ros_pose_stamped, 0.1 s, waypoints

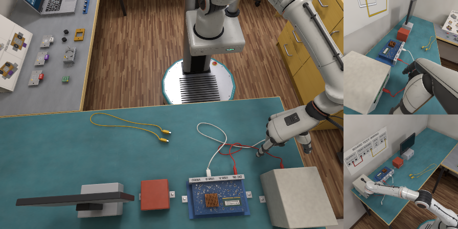R 793 155 115, 30 22 -93, -5 -97 -24, 99, tips 22 -16 175, 21 148 176, 9 62 105, -14 57 93, -31 55 85. Base. Camera 956 -234 841, -44 -1 -90, 7 100 -4
pose: {position: {x: 0.7934, y: 0.1553, z: 0.1154}, orientation: {x: -0.981, y: 0.043, z: -0.147, w: 0.117}}
gripper: {position: 0.0992}
thumb: {thumb_x: 0.0216, thumb_y: -0.0155, thumb_z: 0.1751}
index: {index_x: 0.0212, index_y: 0.1482, index_z: 0.1762}
middle: {middle_x: 0.0089, middle_y: 0.0617, middle_z: 0.1055}
ring: {ring_x: -0.0137, ring_y: 0.0574, ring_z: 0.0933}
little: {little_x: -0.0306, little_y: 0.0554, little_z: 0.0848}
base: {forward: 0.0000, left: 0.0000, turn_left: 0.000}

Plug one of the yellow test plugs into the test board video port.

pose: {position: {x: 0.7934, y: 0.1546, z: 0.1153}, orientation: {x: -0.981, y: 0.043, z: -0.150, w: 0.118}}
gripper: {position: 0.0993}
thumb: {thumb_x: 0.0222, thumb_y: -0.0149, thumb_z: 0.1751}
index: {index_x: 0.0213, index_y: 0.1484, index_z: 0.1761}
middle: {middle_x: 0.0091, middle_y: 0.0620, middle_z: 0.1051}
ring: {ring_x: -0.0138, ring_y: 0.0572, ring_z: 0.0935}
little: {little_x: -0.0302, little_y: 0.0563, little_z: 0.0841}
base: {forward: 0.0073, left: -0.0348, turn_left: 0.000}
